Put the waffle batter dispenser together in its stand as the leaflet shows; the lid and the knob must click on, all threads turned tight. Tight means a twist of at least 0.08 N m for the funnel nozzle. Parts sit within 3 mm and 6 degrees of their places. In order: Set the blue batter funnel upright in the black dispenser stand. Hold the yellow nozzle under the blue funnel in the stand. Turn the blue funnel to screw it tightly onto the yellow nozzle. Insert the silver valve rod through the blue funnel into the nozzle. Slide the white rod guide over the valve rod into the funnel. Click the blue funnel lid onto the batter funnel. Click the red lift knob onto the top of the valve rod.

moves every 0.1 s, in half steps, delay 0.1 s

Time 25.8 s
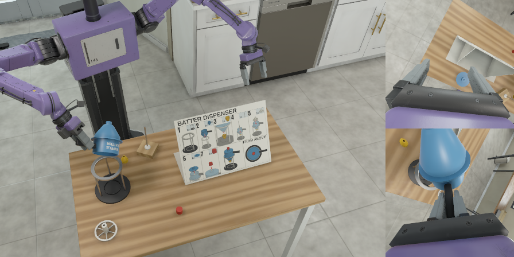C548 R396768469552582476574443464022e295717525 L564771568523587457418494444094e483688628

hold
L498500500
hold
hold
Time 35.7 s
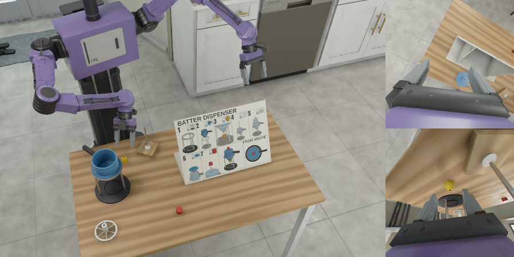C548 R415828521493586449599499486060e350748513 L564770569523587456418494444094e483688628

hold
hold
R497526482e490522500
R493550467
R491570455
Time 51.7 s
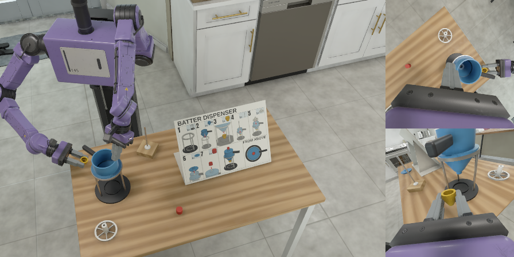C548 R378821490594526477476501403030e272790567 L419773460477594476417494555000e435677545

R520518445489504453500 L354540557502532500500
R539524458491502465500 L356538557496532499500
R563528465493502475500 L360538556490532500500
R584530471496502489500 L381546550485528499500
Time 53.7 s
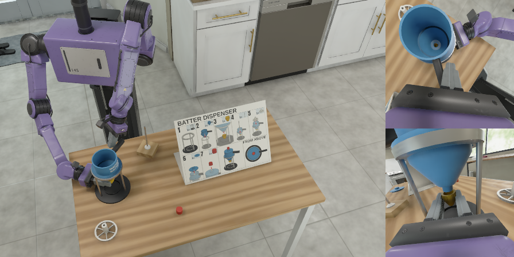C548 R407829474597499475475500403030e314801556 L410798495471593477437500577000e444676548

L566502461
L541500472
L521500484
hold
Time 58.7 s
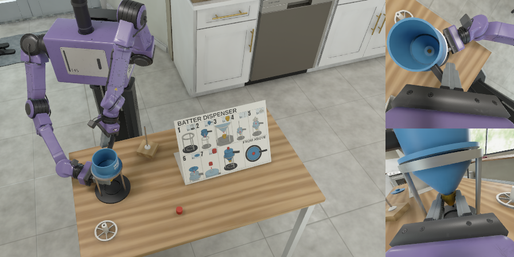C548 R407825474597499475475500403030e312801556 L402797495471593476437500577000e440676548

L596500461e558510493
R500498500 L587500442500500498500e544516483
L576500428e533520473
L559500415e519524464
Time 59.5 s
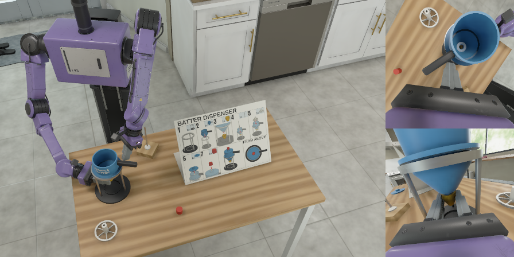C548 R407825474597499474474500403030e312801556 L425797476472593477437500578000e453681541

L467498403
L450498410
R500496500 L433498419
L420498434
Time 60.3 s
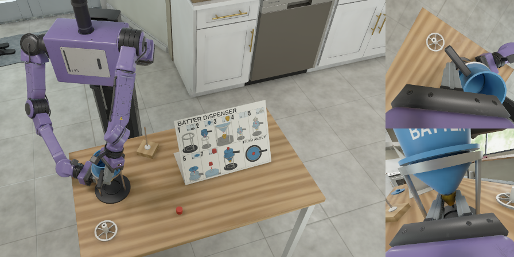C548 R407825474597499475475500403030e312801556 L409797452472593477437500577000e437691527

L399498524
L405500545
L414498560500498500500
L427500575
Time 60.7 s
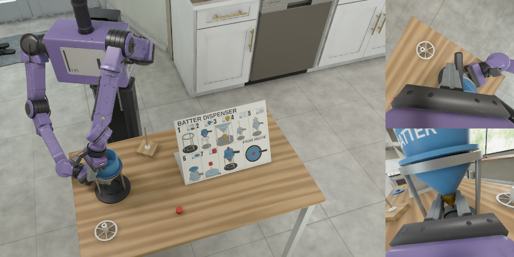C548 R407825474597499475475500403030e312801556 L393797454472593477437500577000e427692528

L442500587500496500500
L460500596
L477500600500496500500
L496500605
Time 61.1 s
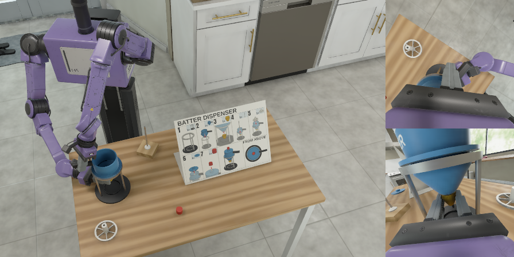C548 R407825474597499475475500403030e312801556 L383797466473593476435501576000e420687535

R500496500 L516500603
L536500599500498500500
L551500592
L567500581502496500500
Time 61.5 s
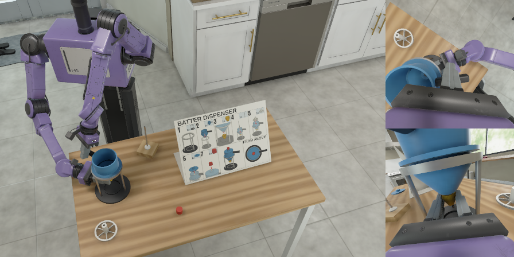C548 R407825474597499475475500403030e312801556 L384797482473593475434501575000e422681543

L579500568
L591500549502496500500
L598500534
L603500515500498500500
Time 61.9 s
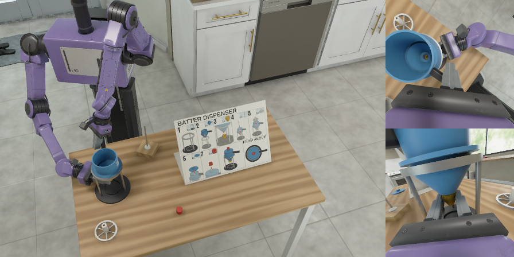C548 R407824474597499475475500403030e312801556 L395797493473593475433501574000e432676548

L602502498500498500500e582500504
L589502485e569504499
R500498502 L571502478e550506496
L546500483e528506497
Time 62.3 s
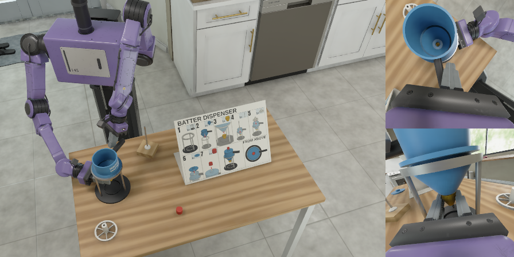C548 R407825474597499475475500403030e312801556 L410797494473593475432500573000e445675549

R500498502 L524500489
hold
hold
hold
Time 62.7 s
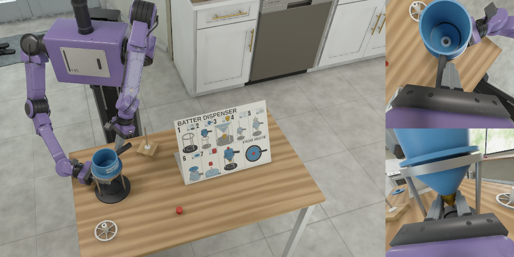C548 R407824474597499474474500403030e312801556 L416797492473593475432500573000e449676549

L500480502
L504462499500498500500
L519458494500496500500
L532468488502492500540
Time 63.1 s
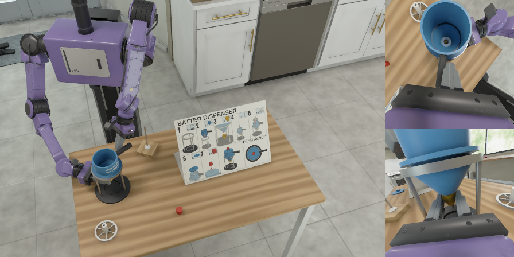C548 R408824474597499474474500403030e312801556 L416795492474593475432501573000e448675551

L532482488
L522494490
hold
L502502500
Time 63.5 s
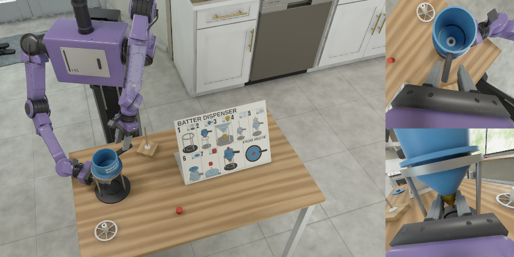C548 R408824474597499475475500403030e312801556 L421791490474593475430500571040e448674554

L500514502
L498530502
L500540500
L500544500
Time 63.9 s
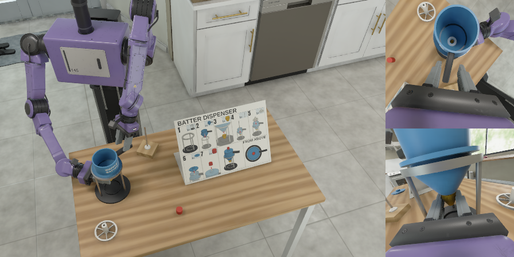C548 R407824474597499475475500403030e312801556 L421793490475593475429500571040e449674552

L500532500
hold
hold
L500500502498500500460
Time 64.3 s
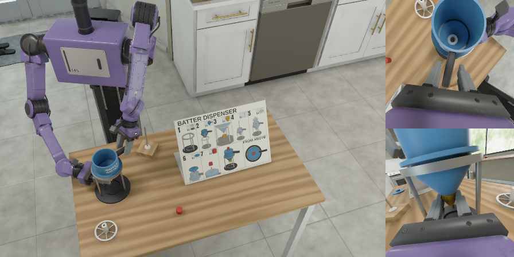C548 R408824474597499475475500403030e312801556 L421799490475593475429500571040e450677547

hold
hold
L500500500500500500500
hold
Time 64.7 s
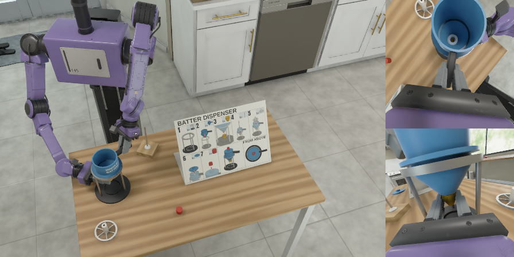C548 R407824474597499475475500403030e312801556 L421799490474593474430500571017e451677547

L505500495500508500500
L508500490500516500500
L513500485500526500500
L515500483500530500500
L515500481500534500500
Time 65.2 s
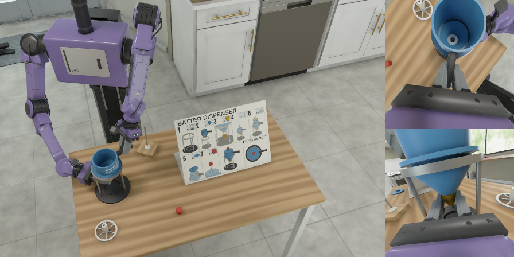C548 R407824474597499474474500403030e312801556 L422799489473593476434500575017e453678546

L514500479500534500500
L514500479498534500500
L514500477498534500500
L512500477498534500500
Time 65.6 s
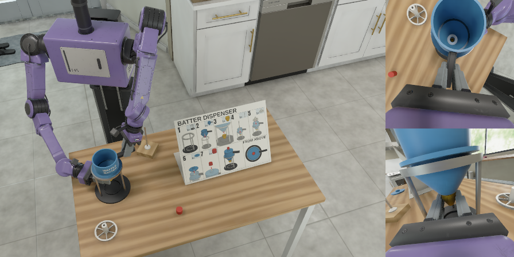C548 R407824474597499474474500403030e312801556 L424799485469593482449499586017e457681544

L512500477498534500500
L510500480498530498500
L509498482498526498500e520516488
L506498487498520498500
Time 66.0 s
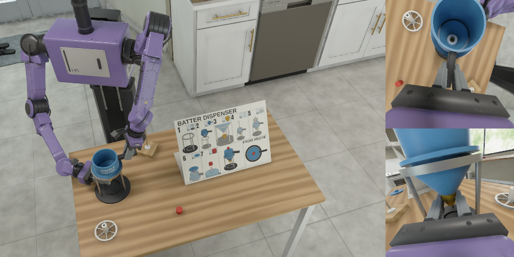C548 R407824473596499473472500404030e312802557 L426799482465593488464499593017e461684541

hold
hold
hold
hold
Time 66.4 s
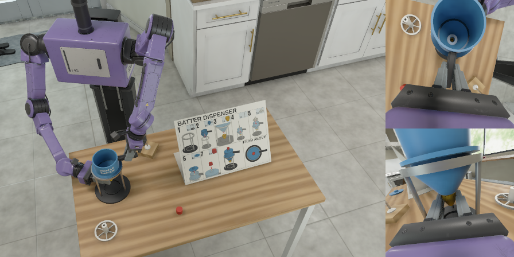C548 R407824473596499473473500404030e312801557 L426799481465593490471499596017e463685540

R498502502 L500502500
R499504504500496500516 L498504500498502498523
hold
hold
hold
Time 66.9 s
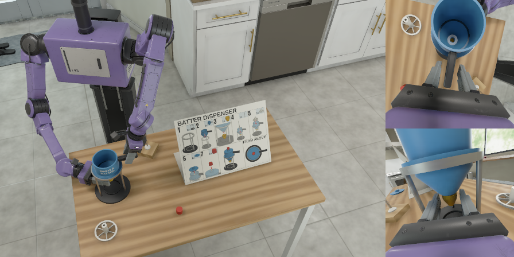C548 R408825474596499474474500404046e312801557 L426799480465593490472500596040e463686540

R498500500500498500500
hold
hold
hold
R475500507 L498476500
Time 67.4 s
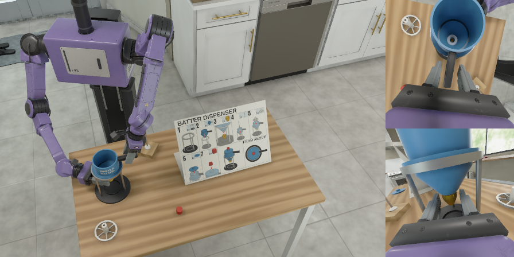C548 R407825474597499475475500403046e312801556 L426799480465593490472500596040e463686539

R449500512 L500450500
R418500520 L501420494500498500500
R399498526 L504408481500496500500
R390494530500498500500 L512432445500490500500
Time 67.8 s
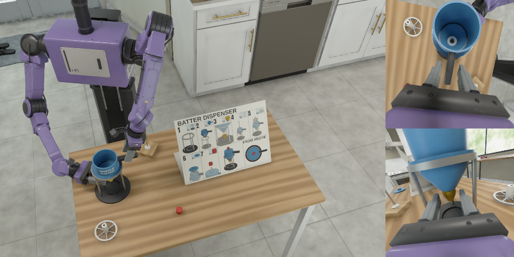C548 R402825475597499475475500403046e307802559 L426794480465593490472500596040e462683543

R390484532503496504489 L520470406500482502500
R413454535504492511500 L524510375500476502500
R441422540508488521500 L523534359500470502500
R479402561510484531500 L519548356500468502500e477574405
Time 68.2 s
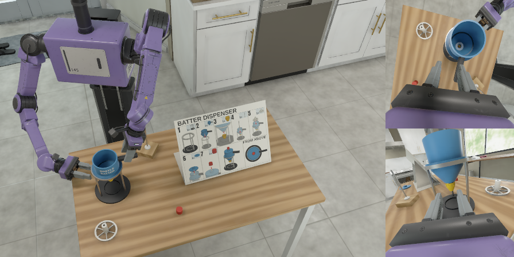C548 R385823480597501476476500403035e293801565 L428786469466593487465500594040e460683541

R512398583511482537500 L515556358498466500500e473584405
R543414604510482541500 L511566369498464500500
R563430612508484543500 L512574384496466501500
R579448613506486542500 L509574411496470501500
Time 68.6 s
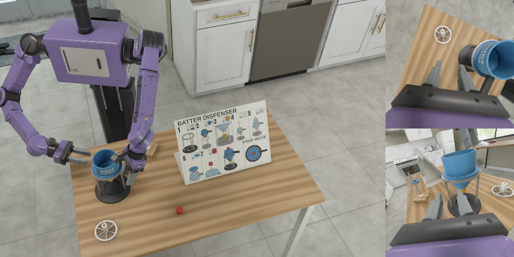C548 R384808491597520484484502401035e276791563 L431794447468593482450499586040e456695526

R591458611504488542500 L508566435496476501500
R600468607502490540500 L505544462
R607472601501492538500e558454411 L502524481
R612476594501494538500e587468412
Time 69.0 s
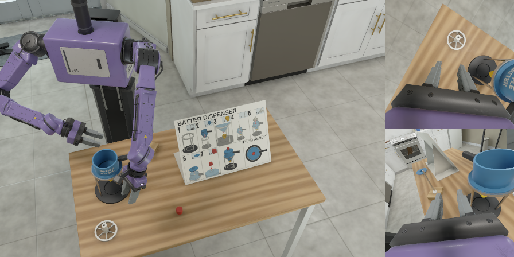C548 R397801508591541492490502401035e274779552 L432804435471593477438500578040e452707518

R617476587501496536500
R615478575499498535500
R610480564498500533500
R593484549499500527500
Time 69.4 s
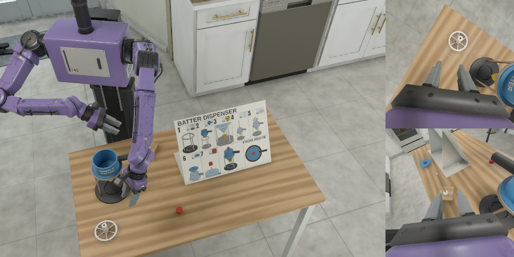C548 R415798522581558495493501400035e288774538 L432805434471593476437500578040e452708517

R572486537500500520500
R543492522
R521494512499500506500
hold
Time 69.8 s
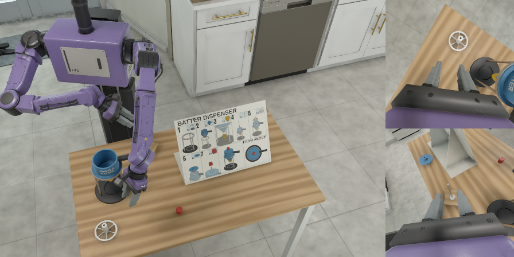C548 R428795528573568495493500400035e305768530 L432805434471593476437500578040e452708517

hold
hold
hold
R522520498
R542540498
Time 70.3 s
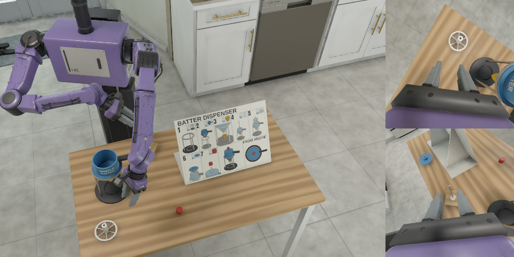C548 R429795529572569495493500400035e306768530 L432805434471593476437500578040e452707517

R558554497
R562556496
R555548497
R542540498
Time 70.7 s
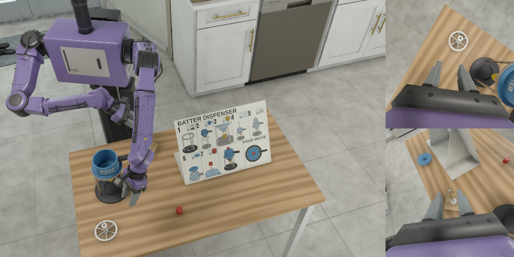C548 R436802528572569495493500400035e313770530 L432805434471593476437500578040e452707517

R526526499
hold
hold
R502500500500500500465
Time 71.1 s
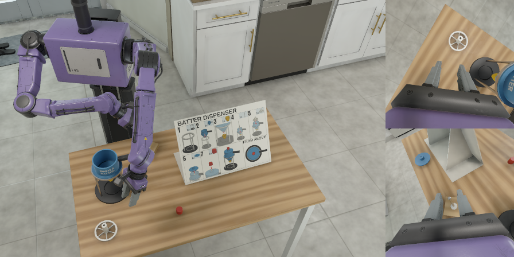C548 R442807528572569495493500400035e318773531 L432805434471593476437500578040e452707517

hold
hold
hold
R500494500
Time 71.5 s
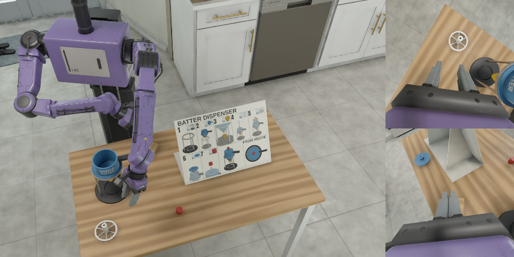C548 R442807528572569495493500400005e319773531 L432805434471593476437500578040e452708517

R500472500
R500448500e502482491
R500430502
R498428502
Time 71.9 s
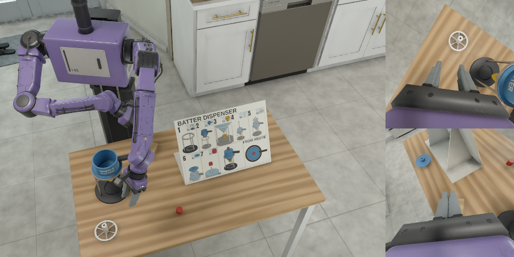C548 R442803528572569495493500400005e319771531 L432805434471593476437500578040e452708517

R498446502
hold
R500488500
hold
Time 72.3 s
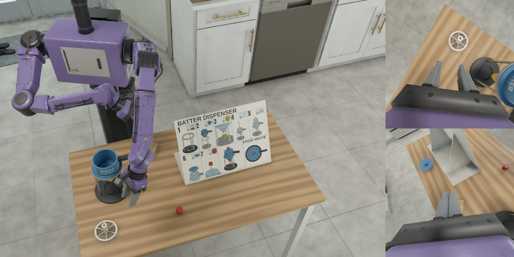C548 R442795528572569495493500400005e319767529 L432805434471593476437500578040e452708517

hold
hold
R490478492498506498500
R480452480493512495500
R466418464488520492500
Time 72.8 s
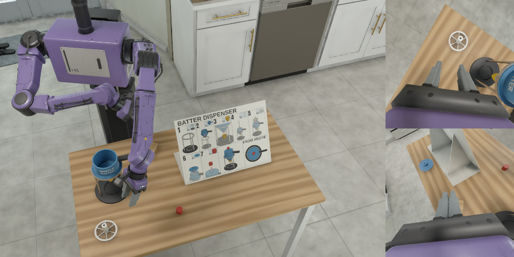C548 R442794528572569494493500400005e319767529 L432805434471593476437500578040e452708517

R456396454484524491500
R446382443484528491500
R441374438486528491500e457446488
R438374431490530492500
